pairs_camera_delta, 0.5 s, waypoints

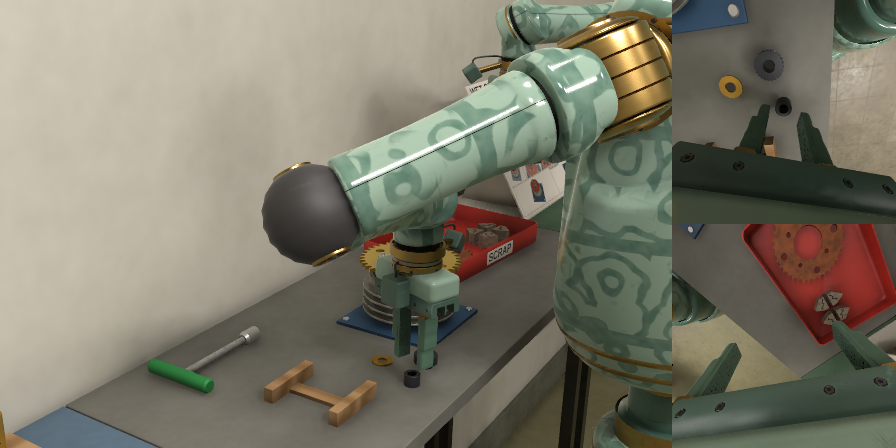R 304 -129 1487, -1 95 32, -44 -29 85, 110. L 101 167 1125, -1 95 32, 59 26 -76, 34. Base. Camera 1402, 0 -95 -32

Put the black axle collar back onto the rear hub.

R: position x=+0 y=+0 z=+0 | L: position x=-1 y=+29 z=+10 rotation rx=+0.5 ry=+0.4 rz=+0.1
